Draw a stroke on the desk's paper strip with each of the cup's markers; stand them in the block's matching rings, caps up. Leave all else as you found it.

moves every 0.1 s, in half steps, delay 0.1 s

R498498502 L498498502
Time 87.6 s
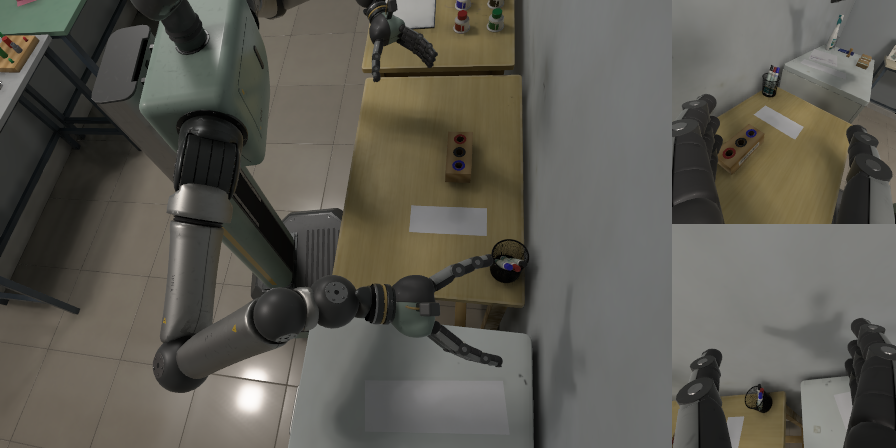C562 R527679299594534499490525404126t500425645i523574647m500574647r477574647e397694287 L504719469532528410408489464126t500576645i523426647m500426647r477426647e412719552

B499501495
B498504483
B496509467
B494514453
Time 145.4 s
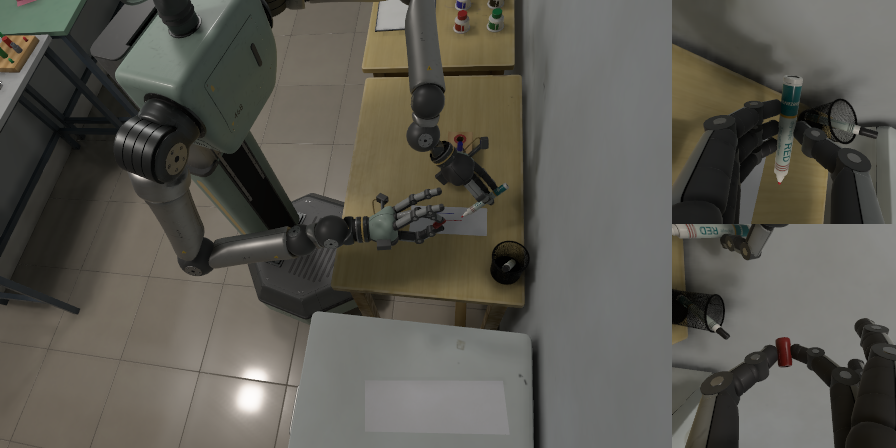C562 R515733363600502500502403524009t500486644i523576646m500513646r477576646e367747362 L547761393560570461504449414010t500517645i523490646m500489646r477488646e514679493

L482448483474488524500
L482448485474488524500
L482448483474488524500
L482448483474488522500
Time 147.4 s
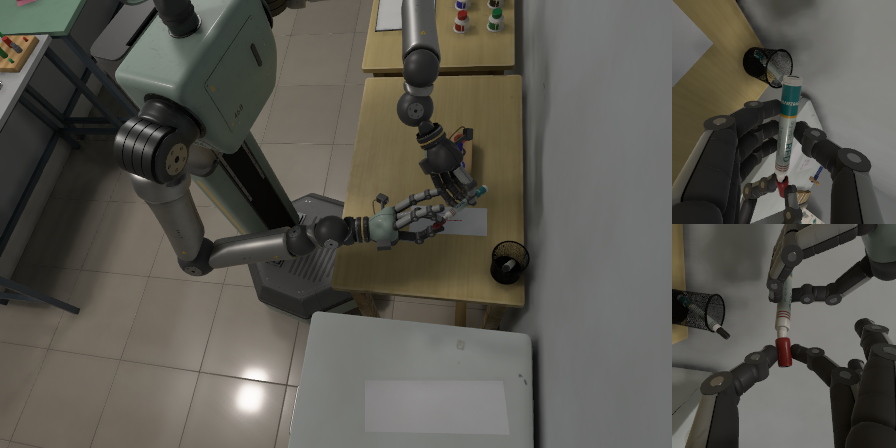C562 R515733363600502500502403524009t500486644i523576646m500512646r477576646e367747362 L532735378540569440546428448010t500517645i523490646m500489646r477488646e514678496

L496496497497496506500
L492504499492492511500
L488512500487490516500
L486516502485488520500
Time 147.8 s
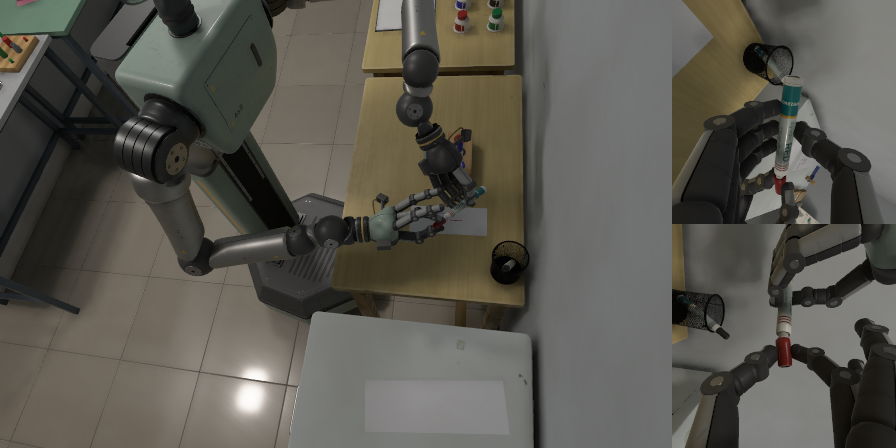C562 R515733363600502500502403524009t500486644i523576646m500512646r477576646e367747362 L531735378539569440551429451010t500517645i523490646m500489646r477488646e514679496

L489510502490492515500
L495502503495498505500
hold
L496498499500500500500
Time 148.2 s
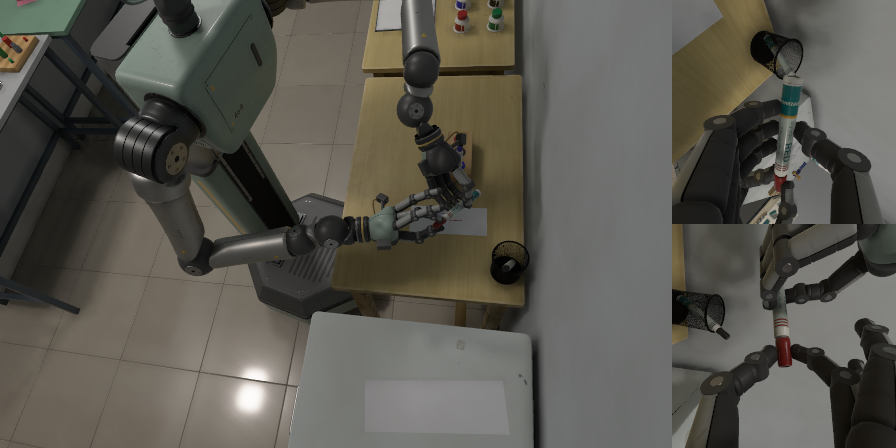C562 R515733363600502500502403524009t500486644i523576646m500512646r477576646e367747362 L529737378536569436560431460010t500517645i523490646m500489646r477488646e513682499

hold
hold
Rt500510496i500501500m500484493r500501500
R499498504500498500500t500503499m500494498
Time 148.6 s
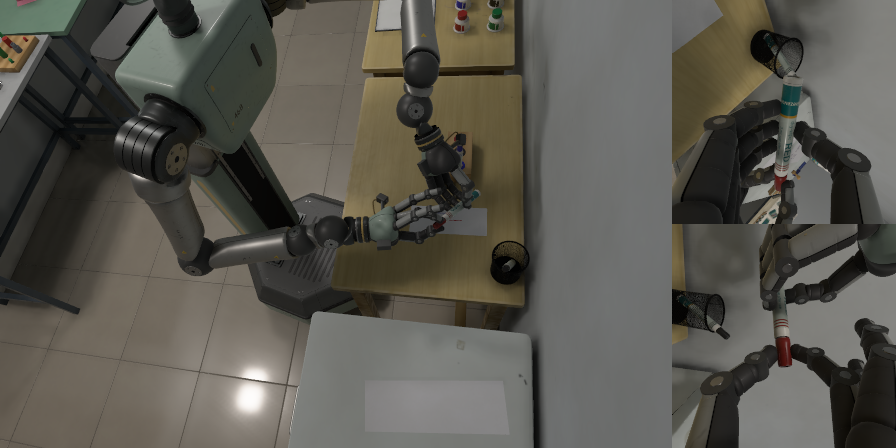C562 R515733363600502500502403524009t500486644i523576646m500512646r477576646e367747362 L529737378536569436560431460010t500517645i523490646m500489646r477488646e513682499

R503500505500494502500t500499500i500499500m500501500r500499500
R505502507501488504500i500499500r500499500
R510502512501480506500t500499500
R514504514501476506500t500499500m500500499
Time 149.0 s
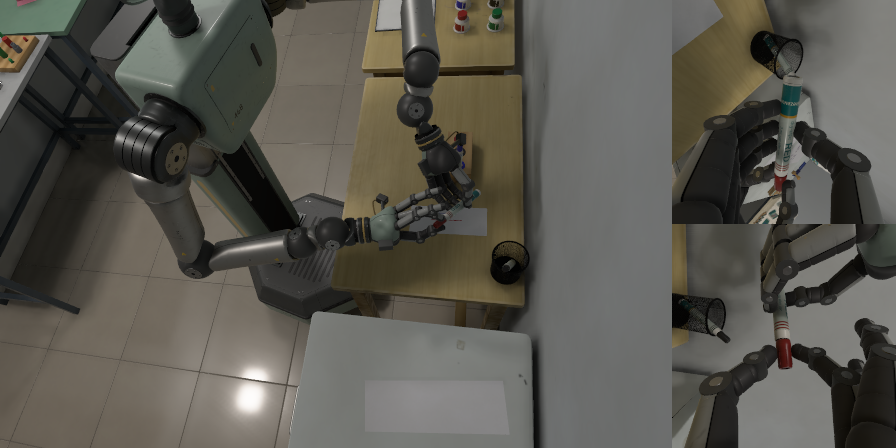C562 R516734364600503505502403524013t500484645i523576646m500515647r477576646e368746359 L529737378536569437560431460010t500517645i523490646m500489646r477488646e513682499

R511504510499480506500t500497500m500502500 Lt500473487i500518491m500519490
R507502507499486504500t500493500i500509496m500507500r500509496
R501500506500492502500t500491500i500517491m500508500r500517491
R499498504t500495500i500518489m500506500r500517491
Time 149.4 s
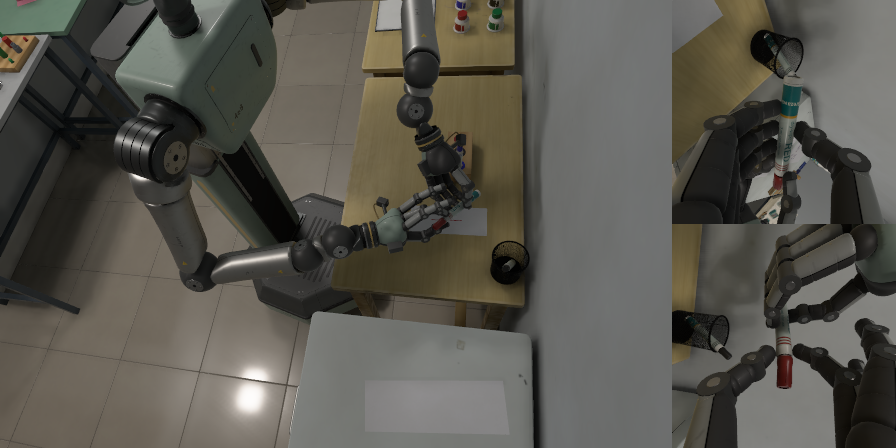C562 R518735366598507519503403524018t500481645i523578645m500517647r477578645e372744350 L529737378536569436560431460010t500517645i523490646m500489646r477488646e513682499

R498498502i500514490m500502500r500515490
Ri500511492r500511492 L500498502
Rt500502500i500509493m500498500r500507493
R500498500t500505500i500505496m500495500
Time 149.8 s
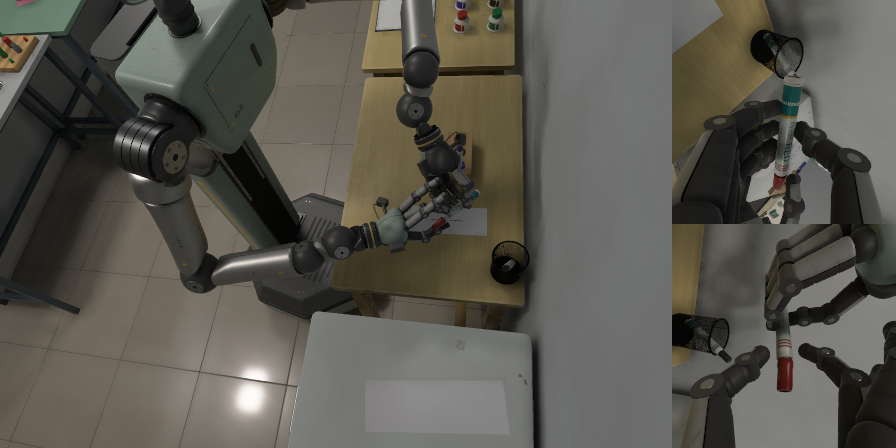C562 R518735366598508520503403524029t500476645i523597633m500522647r477597634e372744349 L529737378536569436560431460010t500517645i523490646m500489646r477488646e513682499

Rm500495500
R500498502t500505500m500495500
Rt500505500m500495500
Rt500505500m500495500
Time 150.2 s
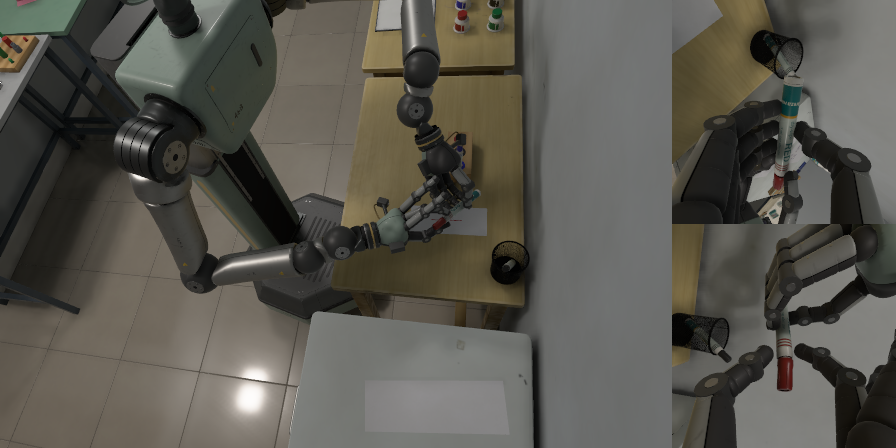C562 R519735366598508520503403524020t500480645i523602629m500518647r477598633e373744349 L529737378536569436560431460010t500517645i523490646m500489646r477488646e513682499

Rt500505500m500495500
Rt500501500m500498499
Rt500505498i500498502m500491496r500503497
Rt500510495i500494505m500483492r500500499
Rt500514494m500479490r500497502
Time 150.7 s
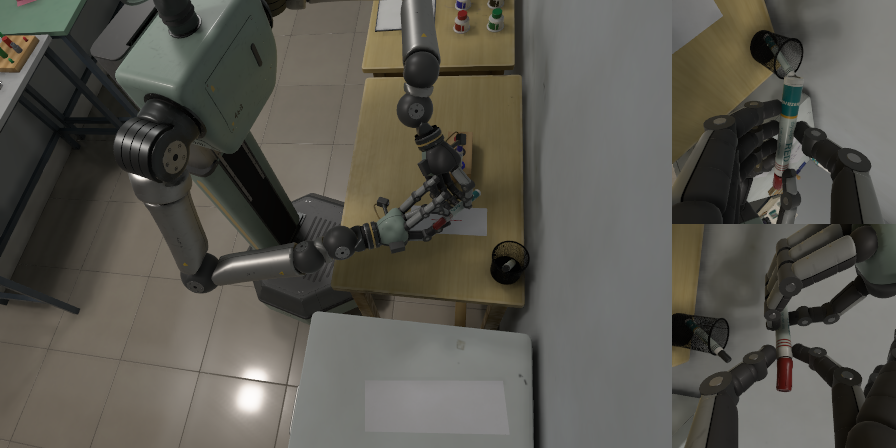C562 R519735366598508520503403524013t500484645i523602630m500514647r477597634e373744349 L529737378536569437560431460010t500518645i523490646m500489646r477488646e513682499

Rt500513494i500494505r500496503 Lt500479491i500513494m500515493r500510496
Ri500494505m500479491r500496503 Lt500493498i500505498m500505498r500503499
Ri500493505 L497498504t500501500i500499500m500499500r500499500
Ri500493505r500499500
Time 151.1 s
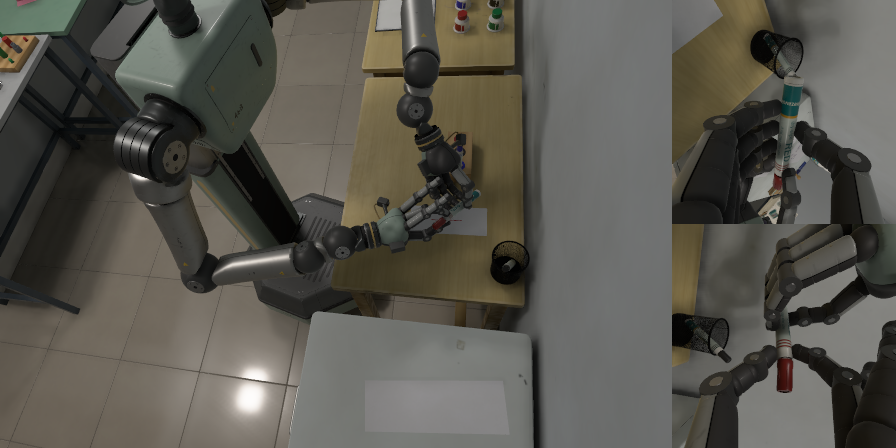C562 R519735366598508520503403524011t500485644i523595636m500514646r477590640e373744349 L529737378536569436560431460012t500519645i523490646m500489646r477488646e513682499

Li500499500m500499500r500499500
Ri500494503 Lt500500499r500499500
L497496504t500502500i500498500m500498500r500497500
L491482517t500507500i500491500m500491500r500492500
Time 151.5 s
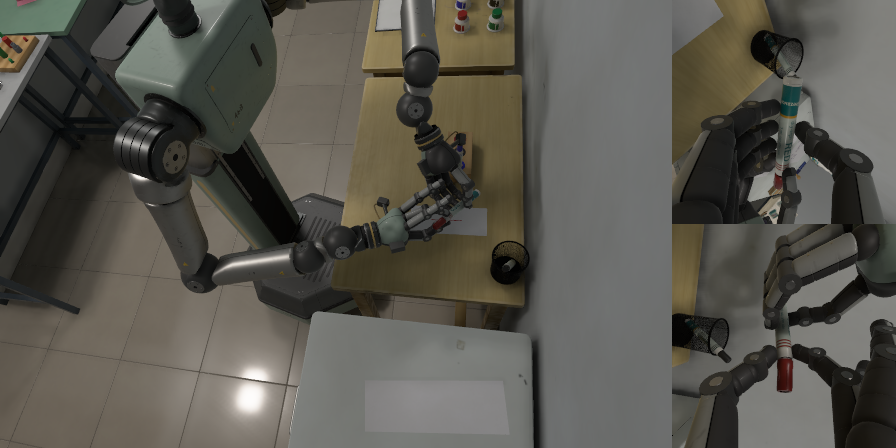C562 R519735366598508520503403524011t500485644i523586641m500514646r477585643e373744349 L529737378536569436560431460015t500520645i523487647m500487647r477486647e513682499

R497494504i500494503r500504497 L488468537500502500500t500511500i500486500m500487500r500489500e501476533
R500474512494496501500 L500462563500506500500t500510500i500486500m500487500r500488500
R502454525488490500500i500494503 L515466583500512500500t500506500i500491500r500492500
R508442540482486499500 L530474592500516500500t500502500
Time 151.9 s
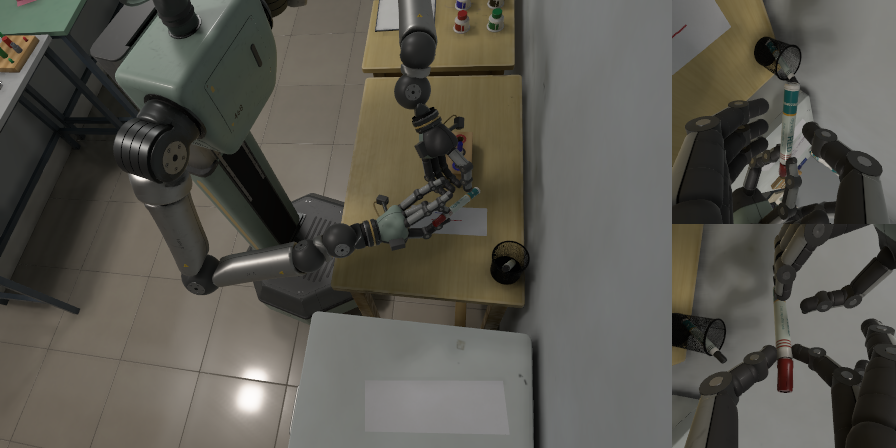C562 R519731368597509522502404527011t500485644i523581644m500514646r477584643e374743348 L528731388534569436559431458037t500529645i523474647m500475647r477475647e513678507

R510442552476482500500 L539478597500518502500
R511462556472478500500 L541482596500520502500t500499500
R511488558470476499500 L542480594500520500500
R509504558472478500500 L540482593500518500500
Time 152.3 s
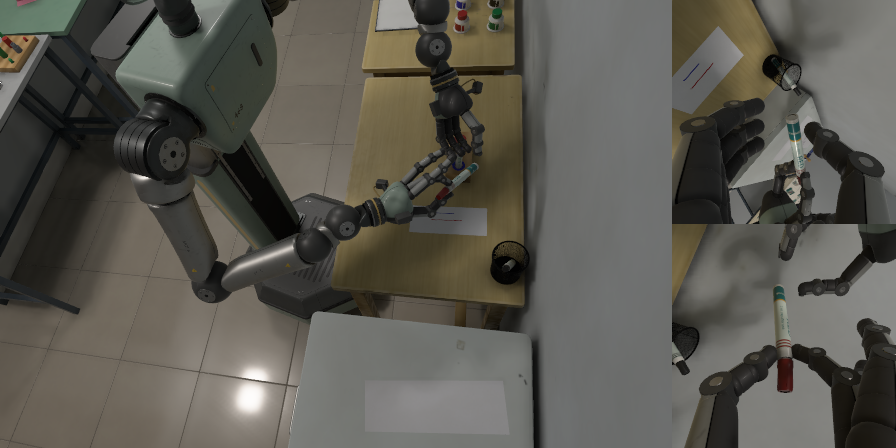C562 R522722379593514533497411545011t500485644i523578645m500514646r477584643e383741341 L537726408524568431553431450040t500530645i523472647m500472647r477472647e506674529

R509506558472478500500 L542478594500518502500
R509508558470478499500 L540480593502518502500e468476548
R511508558470476499500 L540480593502518500500e474476538
R511508558472476500500 L538482589500518500500e477480531
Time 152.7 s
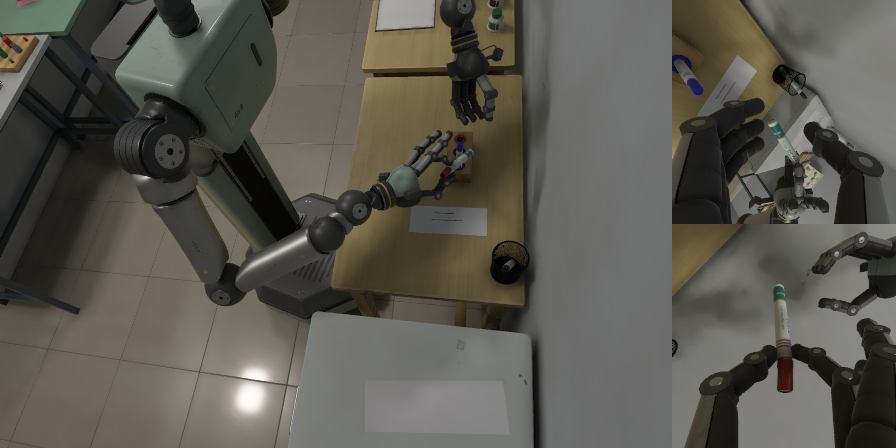C562 R524724392587522544488423563011t500485644i523578645m500514646r477584643e393738338 L546722429515569429545431443040t500530645i523472647m500472647r477472647e497670543

R511508558472478500500 L535482585500516500500
R509508556470478499500 L528484567500514500500
R509506558470478499500 L519488548500510500500
R509506558472478500500 L510492524
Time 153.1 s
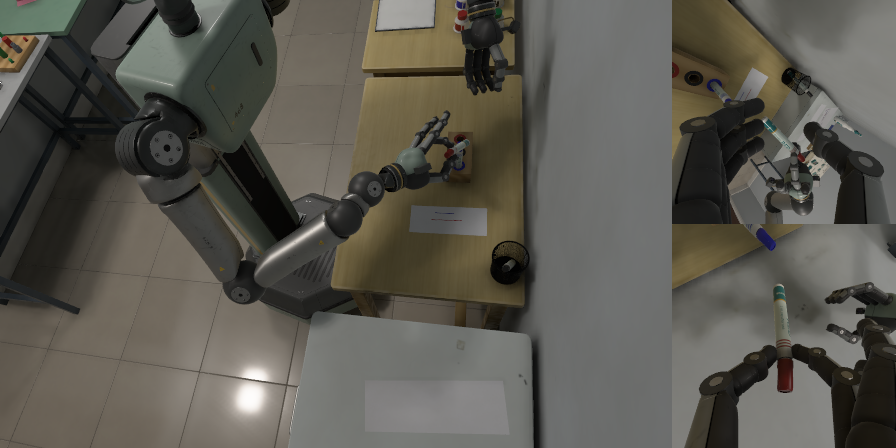C562 R527726406579533552476439575011t500485644i523578645m500514646r477584643e405734337 L554719446507568427538431439040t500530645i523472647m500472647r477472647e493667549

R509506556472478500500
R511506556470478499500
R511508558470478499500
R509506560472478500500
